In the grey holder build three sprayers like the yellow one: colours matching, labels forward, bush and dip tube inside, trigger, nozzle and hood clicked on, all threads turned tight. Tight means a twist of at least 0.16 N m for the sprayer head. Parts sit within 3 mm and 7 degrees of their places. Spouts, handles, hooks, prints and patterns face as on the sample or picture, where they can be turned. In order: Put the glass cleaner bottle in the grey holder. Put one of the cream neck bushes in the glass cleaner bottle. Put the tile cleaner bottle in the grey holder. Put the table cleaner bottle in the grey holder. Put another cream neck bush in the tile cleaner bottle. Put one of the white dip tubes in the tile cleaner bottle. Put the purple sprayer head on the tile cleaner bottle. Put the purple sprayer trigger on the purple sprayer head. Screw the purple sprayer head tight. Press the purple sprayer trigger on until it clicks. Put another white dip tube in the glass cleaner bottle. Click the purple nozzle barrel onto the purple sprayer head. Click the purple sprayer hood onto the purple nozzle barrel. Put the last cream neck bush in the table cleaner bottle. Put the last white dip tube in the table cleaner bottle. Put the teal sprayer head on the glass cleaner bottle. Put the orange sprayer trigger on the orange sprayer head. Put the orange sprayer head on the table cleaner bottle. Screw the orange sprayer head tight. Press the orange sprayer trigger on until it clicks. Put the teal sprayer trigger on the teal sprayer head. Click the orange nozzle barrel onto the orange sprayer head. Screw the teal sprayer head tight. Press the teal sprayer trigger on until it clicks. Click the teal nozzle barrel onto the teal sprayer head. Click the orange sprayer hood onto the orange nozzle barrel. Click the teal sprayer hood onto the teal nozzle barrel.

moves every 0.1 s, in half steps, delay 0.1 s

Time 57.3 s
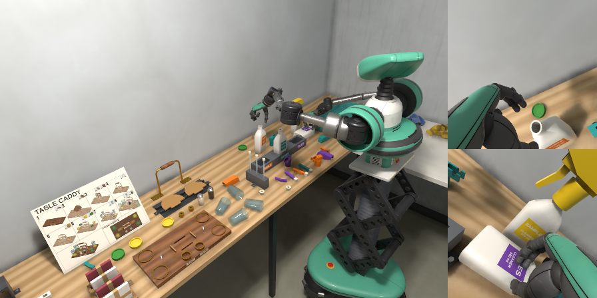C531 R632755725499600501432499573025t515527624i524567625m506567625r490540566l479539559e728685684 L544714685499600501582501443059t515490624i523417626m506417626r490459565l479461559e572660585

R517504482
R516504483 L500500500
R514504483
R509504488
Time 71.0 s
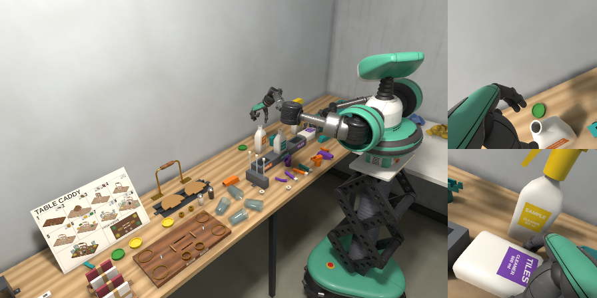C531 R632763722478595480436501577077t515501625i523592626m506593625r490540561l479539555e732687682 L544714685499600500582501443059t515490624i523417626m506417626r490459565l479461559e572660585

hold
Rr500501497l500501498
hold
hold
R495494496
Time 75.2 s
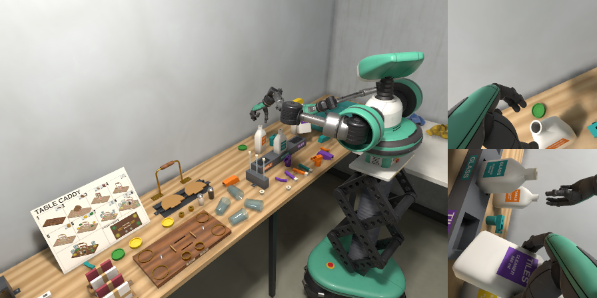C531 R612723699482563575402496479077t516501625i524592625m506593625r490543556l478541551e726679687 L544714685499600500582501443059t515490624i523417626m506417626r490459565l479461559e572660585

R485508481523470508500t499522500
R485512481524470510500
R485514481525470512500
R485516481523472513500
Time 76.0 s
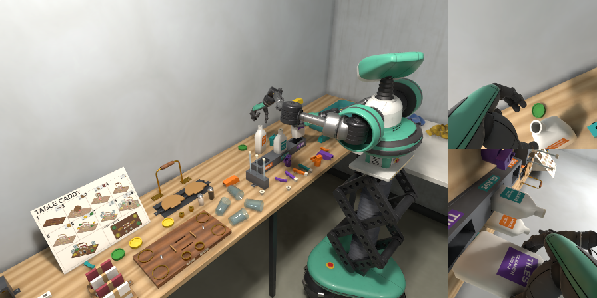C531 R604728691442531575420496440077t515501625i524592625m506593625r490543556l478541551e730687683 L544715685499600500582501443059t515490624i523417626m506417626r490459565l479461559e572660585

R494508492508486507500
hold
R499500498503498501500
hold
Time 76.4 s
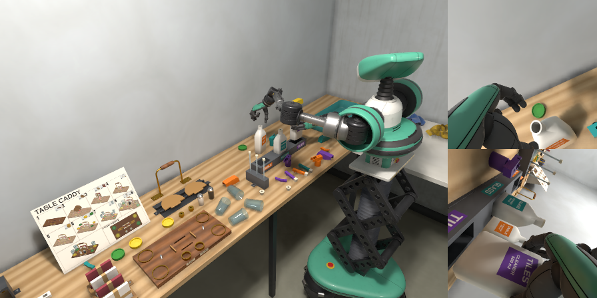C531 R602729689434525571426496433077t515501625i524592625m506593625r490543556l478541551e731690682 L544714685499600500582501443059t515490624i523417626m506417626r490459565l479461559e572660585

hold
R499512503500498500500
R497524504
R499528503500498500500
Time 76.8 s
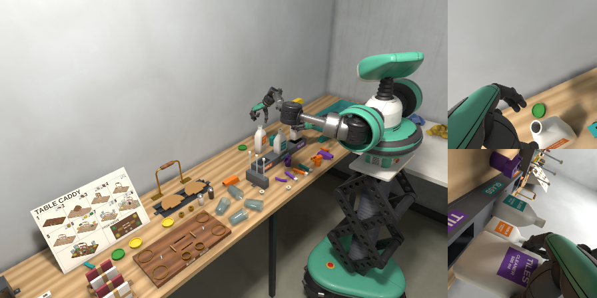C531 R602731690434524571426496433077t515501625i524592625m506593625r490543556l478541551e731692681 L544714685499600500582501443059t515490624i523417626m506417626r490459565l479461559e572660585

R500522500
R500520500
R500516500
R502514499
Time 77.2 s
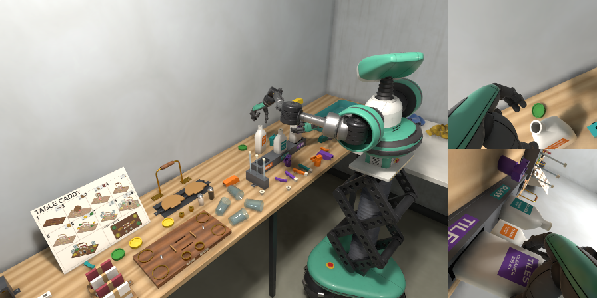C531 R602735690433524571427496432077t512501625i523592625m506593625r490543556l478541551e731695680 L544714685499600501582501443059t515490624i523417626m506417626r490459565l479461559e572660585

hold
Rt505522500m501489499
hold
R499510503
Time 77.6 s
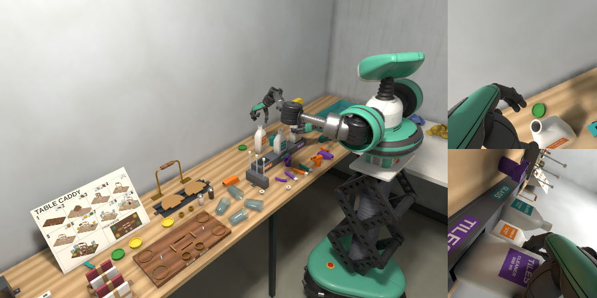C531 R602735689433523571427495432077t512501624i523592625m505593625r490543556l478541551e731696679 L544714685499600501582501443059t515490624i523417626m506417626r490459565l479461559e572660585

R499502503
R499496503
R501494502496502497500
R503496501494504497500
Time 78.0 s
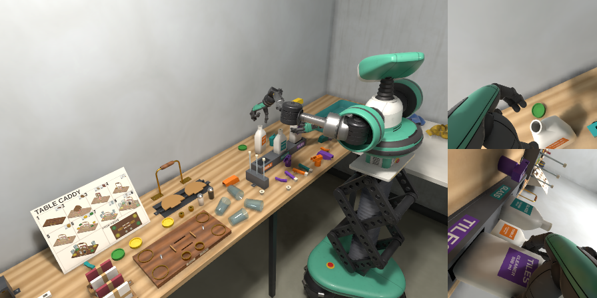C531 R602735690433524570427496432077t514500625i524592625m506592625r490543556l478541551e731694680 L544714685499600500582501443059t515490624i523417626m506417626r490459565l479461559e572660585

R502496499
hold
hold
hold
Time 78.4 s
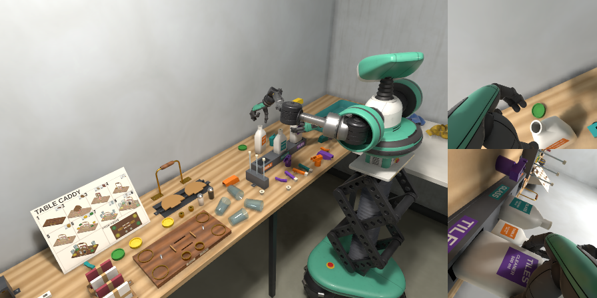C531 R602734690435527571426495433077t516500625i524592625m506592625r490543556l478541551e730693681 L544714685499600500582501443059t515490624i523417626m506417626r490459565l479461559e572660585

hold
R502500499504502500500
R504502500508502502500
R504506498
R503510501503500501500
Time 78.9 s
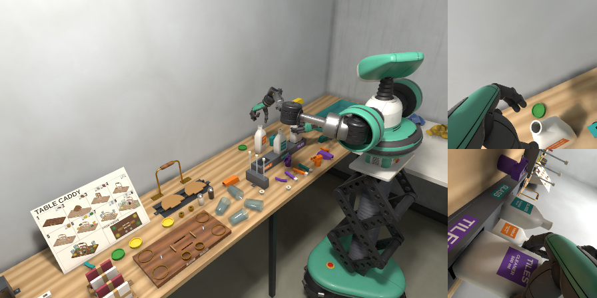C531 R603735690435524572425497434077t516500625i524592625m506592625r490543556l478541551e731694680 L544714685499600500582501443059t515490624i523417626m506417626r490459565l479461559e572660585

R500510500
R500510500
hold
R500502500
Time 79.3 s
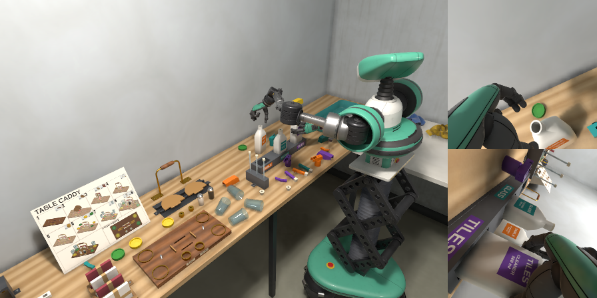C531 R603737690435523572425497434077t516500625i524592625m506592625r490543556l478541551e731696679 L544714685499600500582501443059t515490624i523417626m506417626r490459565l479461559e572660585

Rt499522500i499489501
hold
R500502500
R500512500
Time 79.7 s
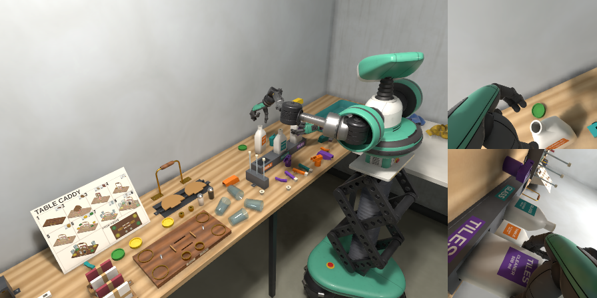C531 R602738690435523572425497434077t515500625i524592626m506592625r490543556l478541551e731696679 L544714685499600500582501443059t515490624i523417626m506417626r490459565l479461559e572660585

R500524500e495510496
R502530499
R502530499
R500524500
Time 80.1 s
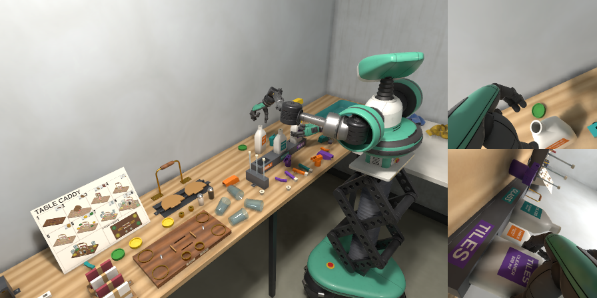C531 R603743690435523572425497434077t515500625i524592626m506592625r490543556l478541551e730699678 L544714685499600500582501443059t515490624i523417626m506417626r490459565l479461559e572660585

R500518500
hold
hold
hold
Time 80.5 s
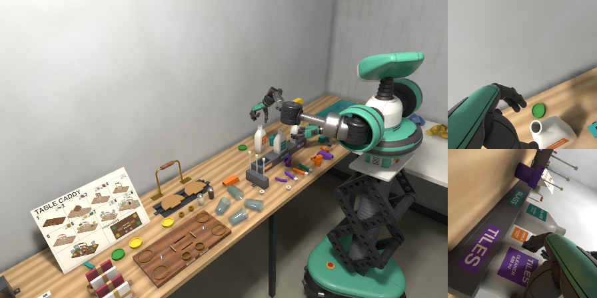C531 R603745690435523572425497434077t515500625i524592626m506592625r490543556l478541551e730700677 L544714685499600500582501443059t515490624i523417626m506417626r490459565l479461559e572660585

R500502500t500511501i499495500m500494500
Rt499500500i500499500m500499500
R500502500t500499500i500501500m500501500
Rt500499500i500502500m500502500
Rt501499500i500502500m500502500
R502500499t501498500i500503500m500503500
R509492491t501492499i500508500m500509500r500499504l500500502
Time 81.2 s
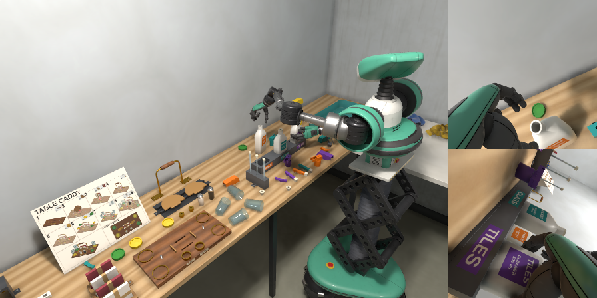C531 R603746690435523572425497434082t514498624i524594626m506595625r490543556l478541551e729701677 L544714685499600500582501443059t515490624i523417626m506417626r490459565l479461559e572660585

R516484480t500493500i500507500m500508500l500499503
R521478475i500505500r500498507l501498506
R523478474t500499500
R524478473r500500504l500500503
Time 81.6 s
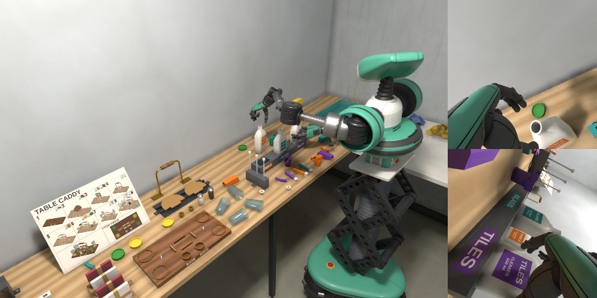C531 R606743686435523572425497434096t515490624i524603625m506603625r490541561l479540555e733698677 L544714685499600500582501443059t515490624i523417626m506417626r490459565l479461559e572660585

R523478474r500500502l500500502
R522480477r500500502l500500502
R516482480l501499502
R509490488r500500502
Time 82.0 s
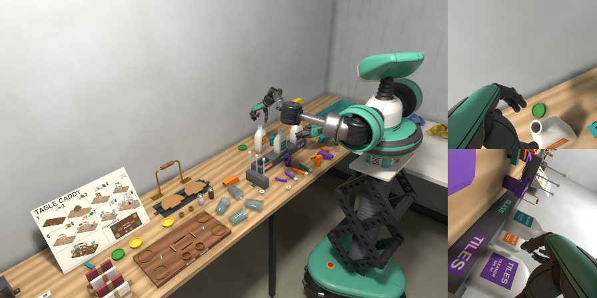C531 R611738681435523572425497434096t515491624i524601626m506603625r490541565l478539558e737695677 L544714685499600500582501443059t515490624i523417626m506417626r490459565l479461559e572660585

Rr500499501
hold
hold
hold
L500514500t500497500i500502500m500503500
